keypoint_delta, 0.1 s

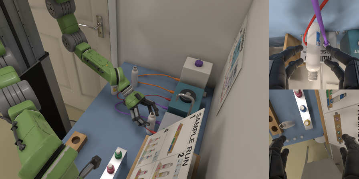R -116 590 157, 6 100 1, 80 -4 -60, 126, tips 18 -74 147, 18 74 147, -18 74 147, -18 -74 147. L 96 776 573, 64 56 -53, 64 0 77, 51, tips 19 34 146, 18 -33 146, -18 -34 146, -18 34 146. Base. Camera 867, 2 71 70, 100 -3 0

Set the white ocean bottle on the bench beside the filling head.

R500500500i500500500m500500500r500500500 L500500500503500503497500496t500501500i500499500m500500500r500501500 B500500500
